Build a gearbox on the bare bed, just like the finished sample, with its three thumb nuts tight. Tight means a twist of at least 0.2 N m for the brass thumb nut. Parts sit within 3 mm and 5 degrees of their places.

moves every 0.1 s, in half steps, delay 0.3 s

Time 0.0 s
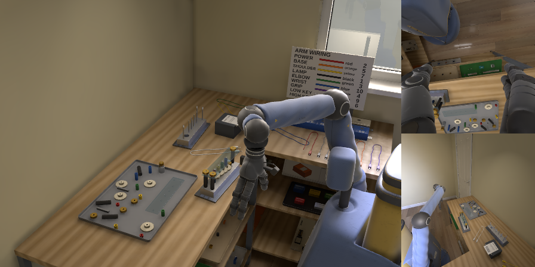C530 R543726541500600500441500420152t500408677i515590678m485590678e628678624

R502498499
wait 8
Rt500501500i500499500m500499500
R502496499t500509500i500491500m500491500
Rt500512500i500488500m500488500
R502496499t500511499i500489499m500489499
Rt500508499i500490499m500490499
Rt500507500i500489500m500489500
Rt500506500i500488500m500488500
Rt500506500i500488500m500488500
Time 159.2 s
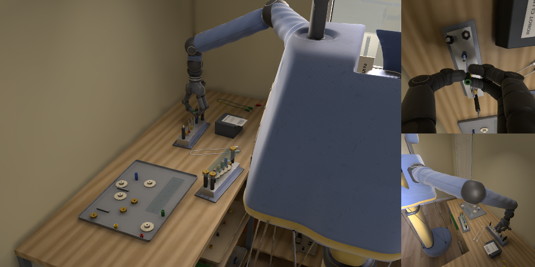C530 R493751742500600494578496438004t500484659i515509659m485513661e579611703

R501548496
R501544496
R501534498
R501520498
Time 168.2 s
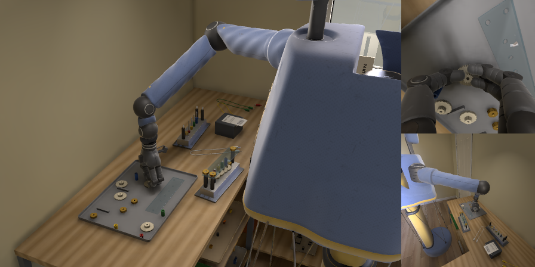C530 R448775628501600500554500416006t500483658i515506658m485517660e519629684

hold
R501474498
R501448498
R499420498t500505498m500493497e515454514
R503406503e520446517
R509406522e534446523
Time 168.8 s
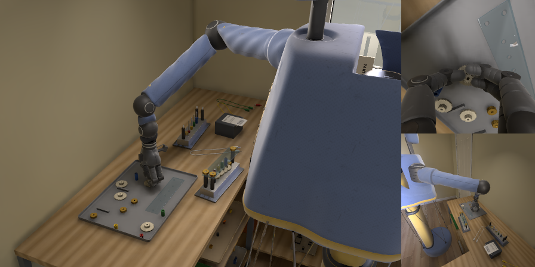C530 R448770628500600500555500416005t500483658i515504658m485517660e520627685

R521420548e552458528
R535438583499496498500e578462537
R546454612499494498500e598466542
R555474628500492500500e604480540
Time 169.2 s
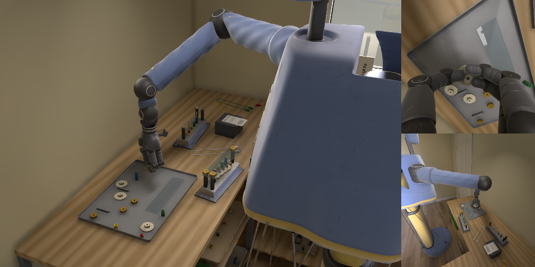C530 R450753633500600500554500416004t500483659i515504658m485517661e527616690

R553478630500490500500e600482535
R553484630502488499500e593488527
R553486630502488499500e588490522
R553488630502488499500e585494519
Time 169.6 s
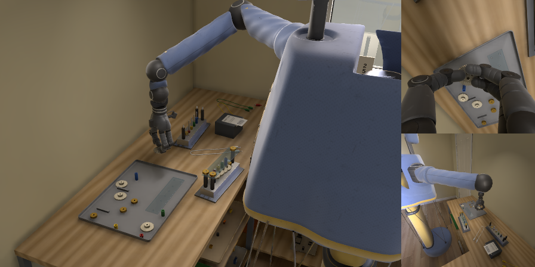C530 R459746655500600500559500419004t500483659i515504658m485517661e543611696

R553488630502488499500e575494513
R553488630502488499500e567500509
R554486632502490499500e561498507
R553490630502490499500e552502506
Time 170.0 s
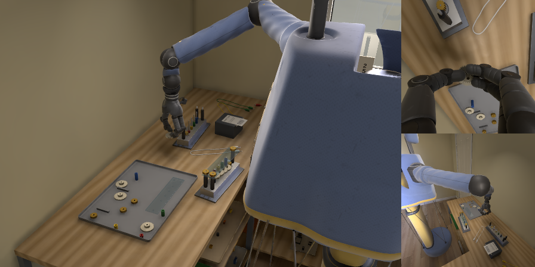C530 R470744683500600499566500425004t500483659i515504658m485517661e563608701

R552492624502492499500e538498503
R545504603502494499500
R533512578
R519520542
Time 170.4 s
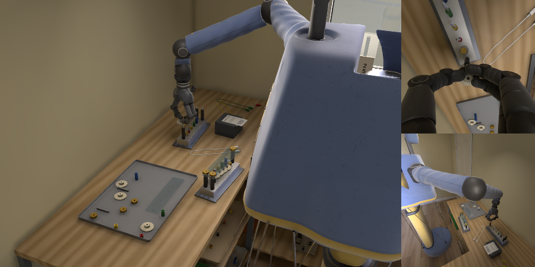C530 R483743715500600499572499430004t500483659i515504658m485517661e579607703

R507524517
R502516499
hold
hold
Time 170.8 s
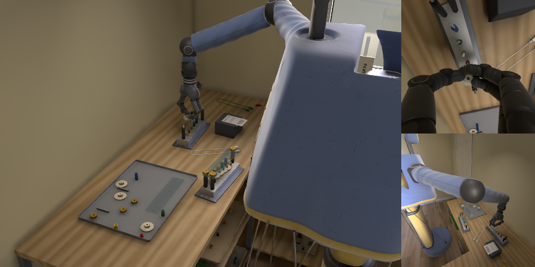C530 R487746726500600499573499431004t500483659i515504658m485517661e581608703

hold
R501496498
hold
hold
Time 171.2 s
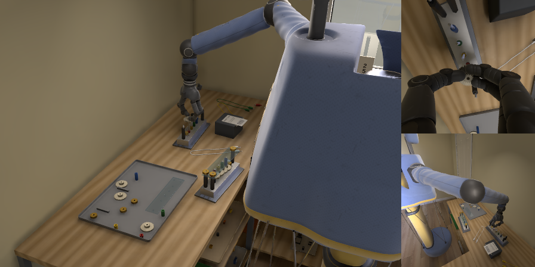C530 R488748726500600500573500431004t500483659i515504658m485517661e581609703

R499502498502500499500
R500506500
R500510500502500499500
R502514499
R501526498
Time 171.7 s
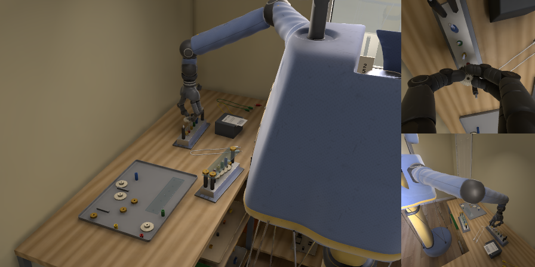C530 R487749726501600500573500431004t500483659i515504658m485517661e580610703

R501538498
R501546498
R501544498e474516497
R501532498
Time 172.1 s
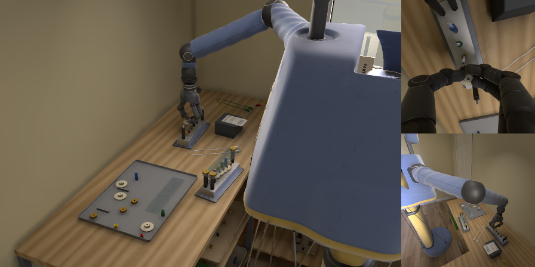C530 R487755727501600501573500431004t500484659i515504658m485517661e578612703

R501518496
R501508496
R501502498
hold
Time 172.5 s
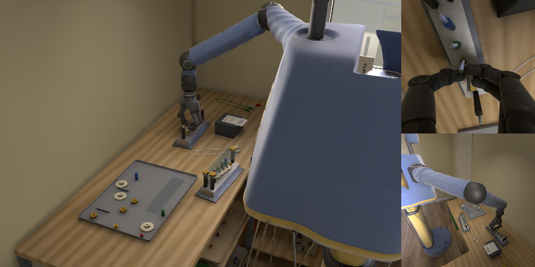C530 R487763727501600501573500431004t500484659i515504658m485517661e574614703

hold
Rt500502499m500496498
Rt500501500m500499500
Rt500498500i500502500m500502500
Rt500497500i500503500m500503500
Rt500495500i500505500m500504500
Rt500492500i500513501m500508500
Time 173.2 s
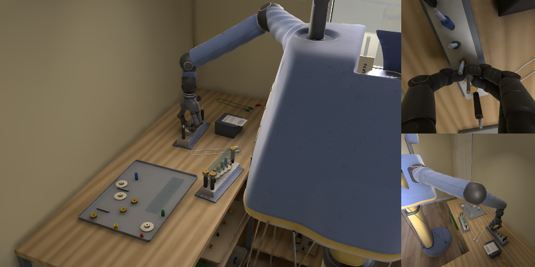C530 R487764727501600501573500431005t500483659i515504658m485518661e574615703

Rt500495500i500515502m500506500
Rm500505500
Ri500507501
Rm500501499
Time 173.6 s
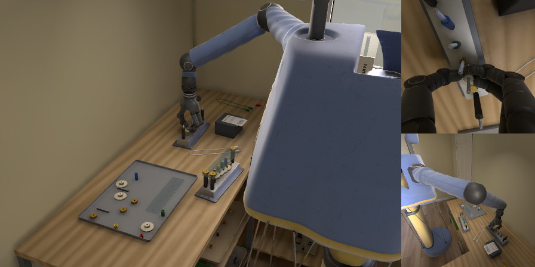C530 R487764727501600501573500431021t500476659i515515659m485525661e574615703

Rm500500499
Rt500501500
Rm500498500
Rm500496500
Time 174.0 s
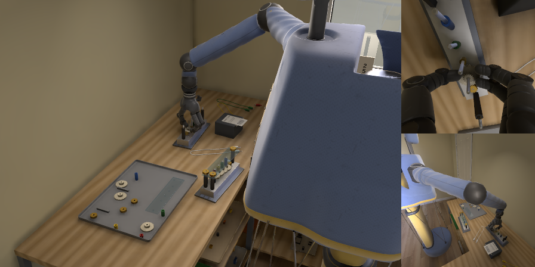C530 R487764727501600501573500431026t500476659i515522660m485526660e574615703

R501486498
R501466498
R501440498
R499418498
R501418496
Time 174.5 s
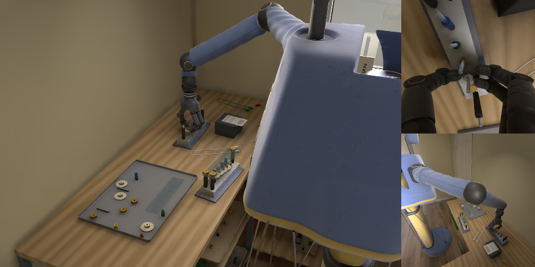C530 R488761727501600501573500431023t500477659i515522660m485523660e576614703

R500434492
R489456476
R474472454e475488499
R457484425e460494497
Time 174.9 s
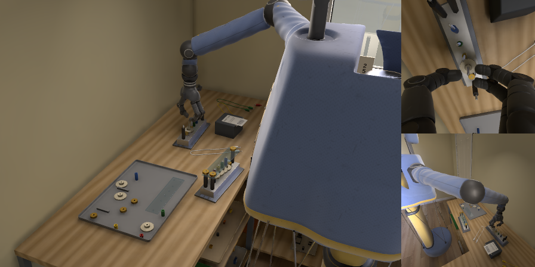C530 R488747726500600501573501431023t500477659i515522660m485522660e581610703

R445494399e444496496
R439502385
R435502379
R437508379498498501500
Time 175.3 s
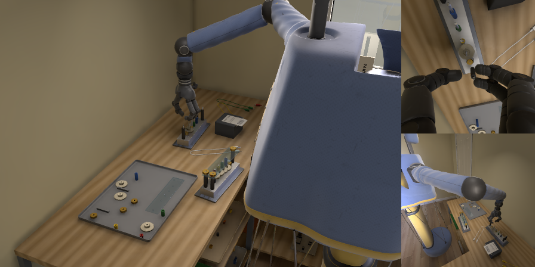C530 R481743715500600501573501431023t500477659i515522660m485522660e578607703

R436508381e421508486
R436508381e413506482
R435506379e410506479
R435506379498498501500
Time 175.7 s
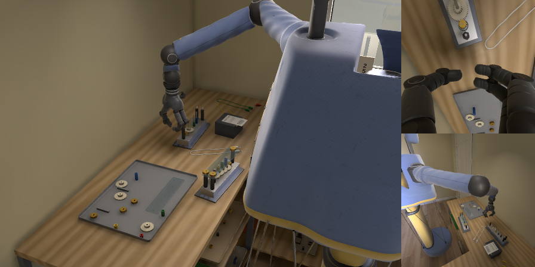C530 R467745691501600501573500432023t500477659i515522660m485522660e564608701

R435506379
R435506379e404518466
R435506379e403514460
R435508379498498501500e403518456
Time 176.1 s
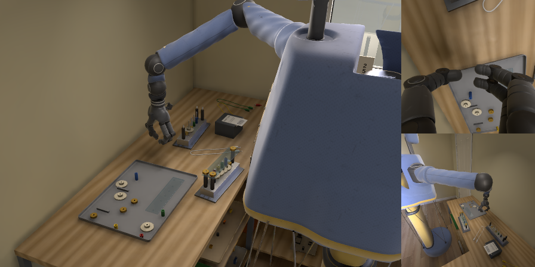C530 R451747663501600501574500432023t500477659i515522660m485522660e540610695

R437508379e404518451
R436508381
R436512381
R441524386
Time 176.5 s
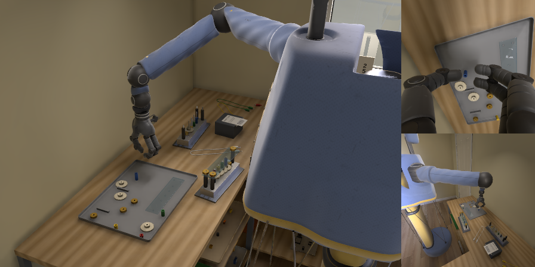C530 R439749641501600500574500433023t500477659i515522660m485522660e524612688

R443536394e416536435
R454550414e427540438
R470564442501498502500e453544455
R487562470
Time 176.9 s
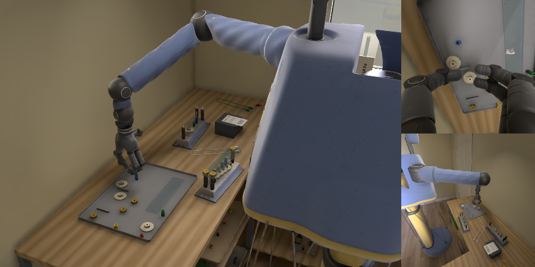C530 R425753617501600500574499433023t500477659i515522660m485522660e504617676

R499550490
R499528498
R502514499
hold
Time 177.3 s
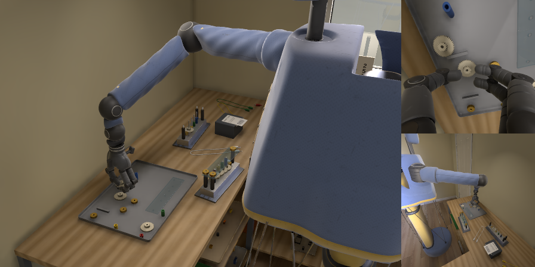C530 R420767607501600500575500434023t500477659i515522660m485522660e492627665

hold
R501498498
hold
hold
hold
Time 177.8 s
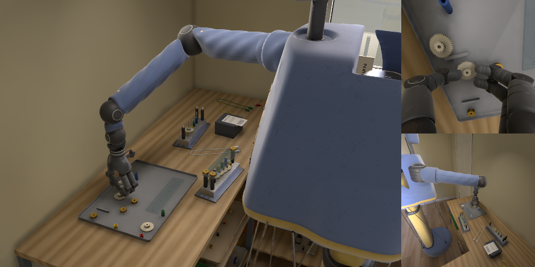C530 R420769606500600500575500434023t500477659i515522660m485522660e492628665

R500510500
R498522501
R498526501
R499520498
R501512498
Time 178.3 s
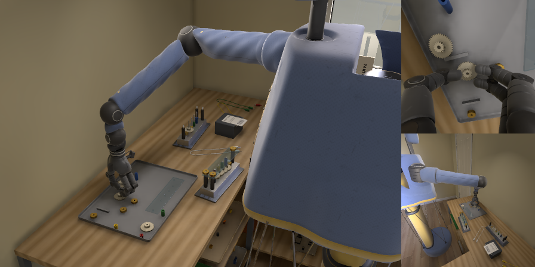C530 R419772607500600500575500434023t500477659i515522660m485522660e492630664

hold
hold
hold
hold
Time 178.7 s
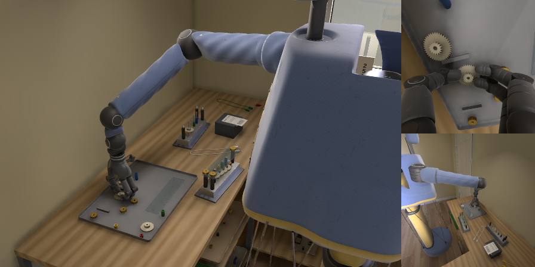C530 R419775607500600500575500434023t500477659i515522660m485522660e492632663

Rt500504500i500495500m500495500
hold
Rt500504500i500495500
Rt500504500i500495500m500495500
Ri500495500m500495500
Rt500498499i500495500m500501500
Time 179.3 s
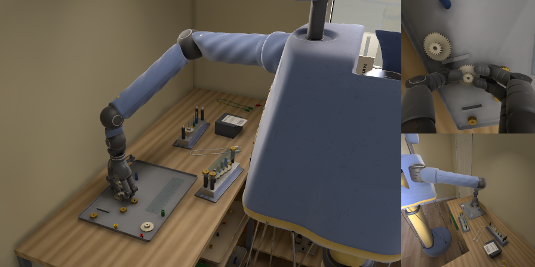C530 R419775607500600500575500434016t500480659i515518660m485518660e492632664

Rt500498499i500495500m500501500
Ri500495500
Ri500495500
R501498498t500502499i500500499m500498499
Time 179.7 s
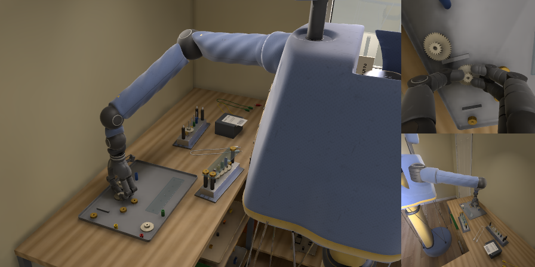C530 R419775607500600500575500434012t500480659i515513660m485517660e492632664

Rt500505499i500499499m500497499
Rt500506498i500498498m500495498
hold
Rt500504498m500495498
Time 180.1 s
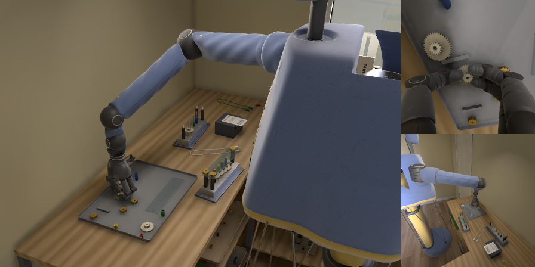C530 R419776607500600500575500434010t500480658i515509660m485517660e492632664

hold
Ri500499500m500494498
hold
Rt500504499
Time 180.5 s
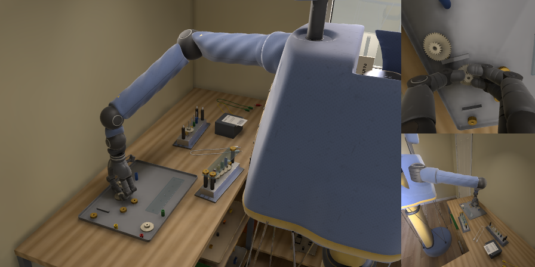C530 R419775607500600500575500434006t500483658i515506658m485517660e492632664

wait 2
R501476498
R501450498
R500422500
R504408501e509448516
R511408517e523442527
R524422539e536450535
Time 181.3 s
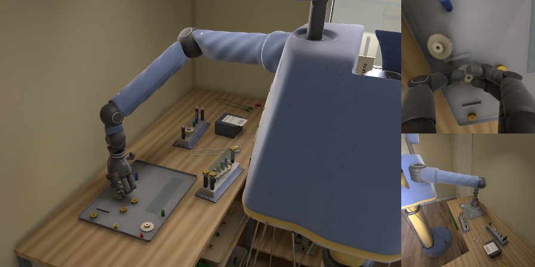C530 R419769607500600500575500434005t500483658i515506658m485517661e493627666

R542440573e562464553
R557454600e579468562
R568470616499502498500e597472567
R569480619
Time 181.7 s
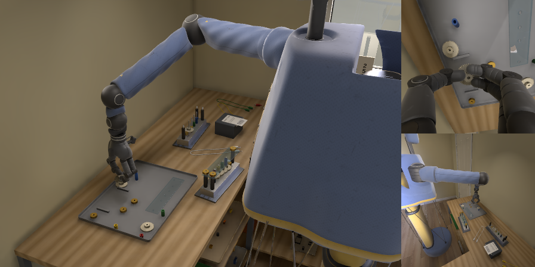C530 R423752613499600500575501434005t500483658i515506658m485517661e501616674

R569488619t500504498i500499500m500493497
R569492619
R567490620e597490546
R569490619500502500500e597486540
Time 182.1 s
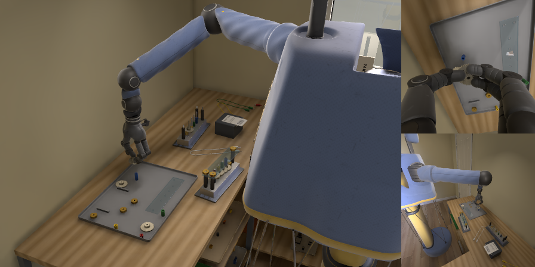C530 R436746638500600500574500433005t500483658i515506658m485517661e523611688

R569490619
R569488621502502499500
R569492621
R569490619e583494521
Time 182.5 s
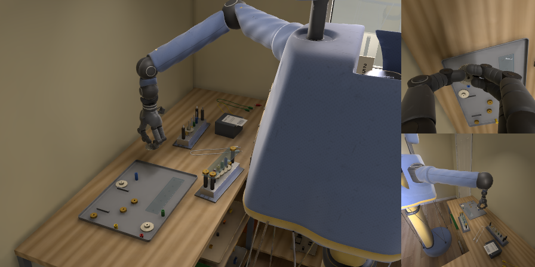C530 R449745660500600499574499433005t500483658i515505658m485517661e539609695

R569490619502502499500e578492517
R569488619e572498512
R569490621e570502511
R567488620e563500508
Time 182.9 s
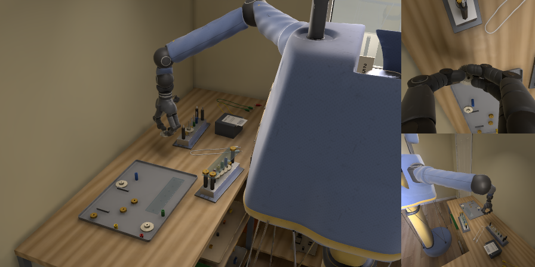C530 R463744686500600499574499432005t500483658i515505658m485517661e559608700

R568492617e549504504
R565496612502502499500e538502503
R555506594
R542514571
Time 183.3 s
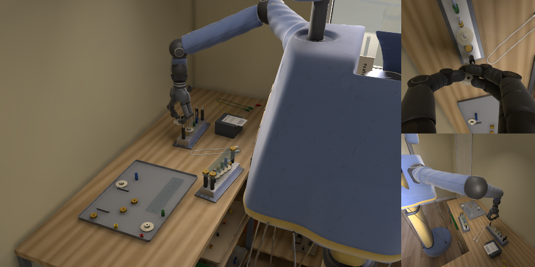C530 R478742712500600499573500432005t500483658i515505658m485517661e575607703

R523522537
R510524514
R502516499
hold
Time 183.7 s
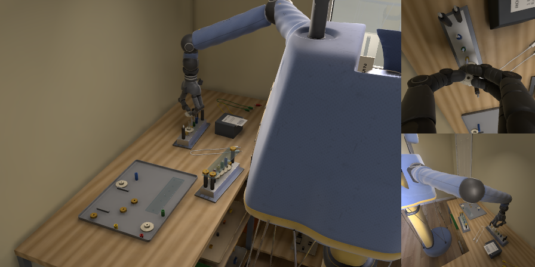C530 R489744733500600499573499431005t500483658i515505658m485517661e582608703

hold
hold
hold
R501496498
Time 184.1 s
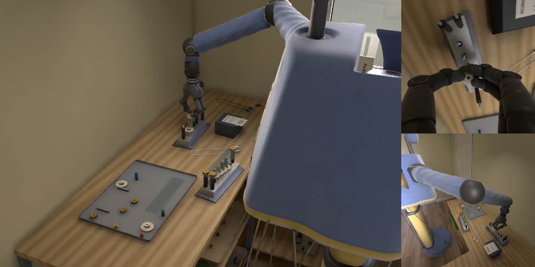C530 R491748735500600500573500431005t500483658i515505658m485517661e582609703

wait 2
R501500496499500496500
R499504496498500494500
R496508495
R501510496
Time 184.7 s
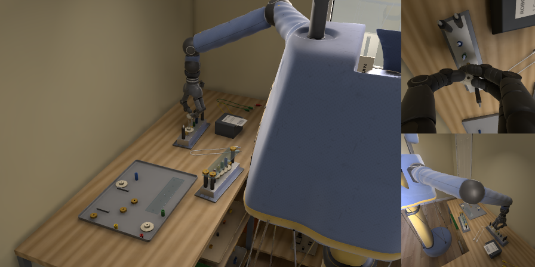C530 R491748735500600500573500431005t500483658i515505658m485517661e582609703

R503520497502500499500
R503532497
R501540498
R501540498
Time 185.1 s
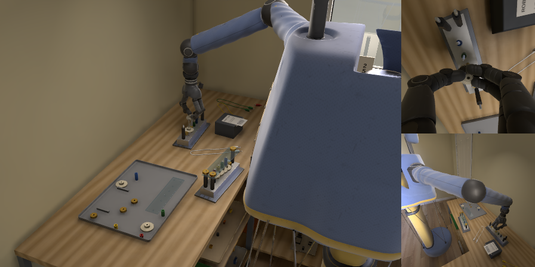C530 R490751734503600499573497431005t500483658i515505658m485517661e578611703

R501532496
R501518498
R501506498
R501500498
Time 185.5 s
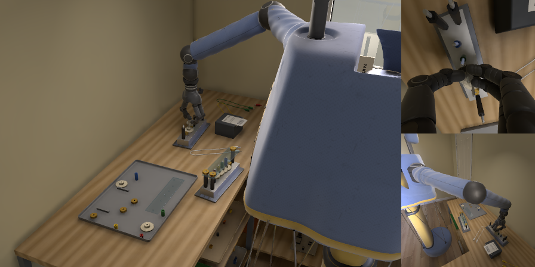C530 R490760734503600499573497431005t500483658i515505658m485517661e574615703

hold
hold
hold
Rt500502499m500496498
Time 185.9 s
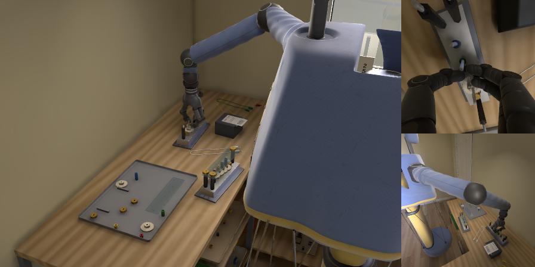C530 R490762734503600500573497431005t500483658i515505658m485517661e574615703

Rt500500501m500499500
Rt500498500i500502500m500502500
Rt500497500i500503500m500503500
Rt500496500i500505500m500504500
Rt500492500i500512501m500507500
Rt500495500i500513502
Rt500496500i500511502m500505500
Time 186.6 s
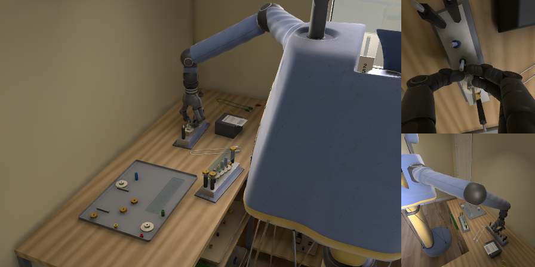C530 R490762734503600500573498431008t500482659i515506658m485519661e574615703

Rt500499500m500502500
Rt500501500m500500499
hold
Ri500501500m500499500
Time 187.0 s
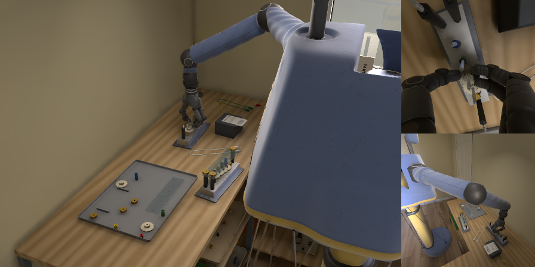C530 R490762734503600500573498431025t500475659i515520660m485525661e574615703

Rm500497500
hold
R501484498e490496501
R501464498e500486500
R501440498e507480504
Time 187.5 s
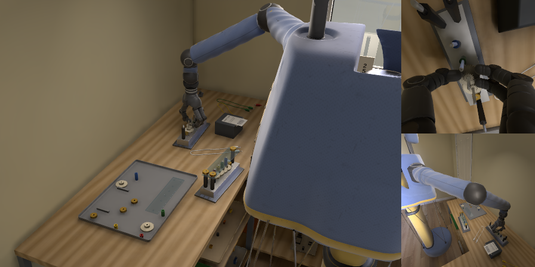C530 R490762734503600500573498431024t500476659i515522660m485524660e574615703

R501422498e513472502
R500424492e513478502
R499440482
R493464456499502498500
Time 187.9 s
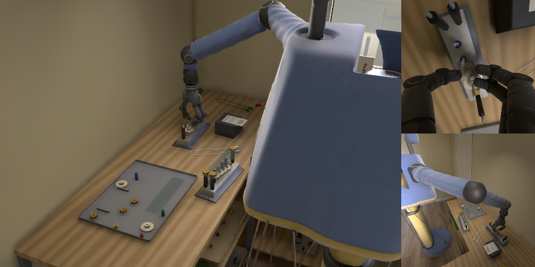C530 R490756735503600500572498431023t500476659i515522660m485522660e577612703

R484478424499504498500
R479490394499510498500
R475498372500514500500e483504499
R474502362500518500500e475504499
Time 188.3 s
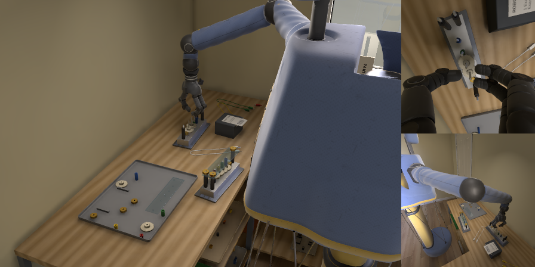C530 R489743728503600500572498430023t500476659i515522660m485522660e581607703

R472504358498520501500e466502500
R472506358498522501500
R471506360498522501500
R471506360498524501500
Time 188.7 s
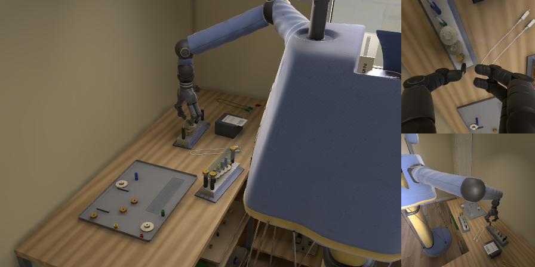C530 R483743702503600501564499423023t500476659i515522660m485522660e577608703

R471504360498524501500e435512492
R473506360498526501500e426506489
R471506360499526502500
R471504359499526502500
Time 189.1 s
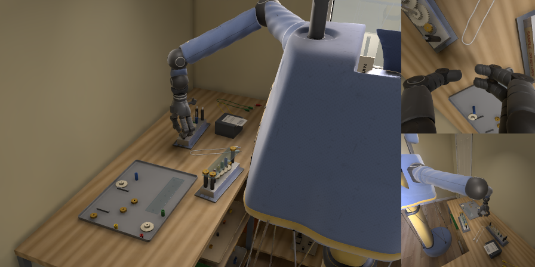C530 R477745673502600500550499413023t500476659i515522660m485522660e565610702

R472504358498526501500e409520475
R473506360500526500500e401520469
R472506362500526500500e400520465
R473506360498526501500e398522457
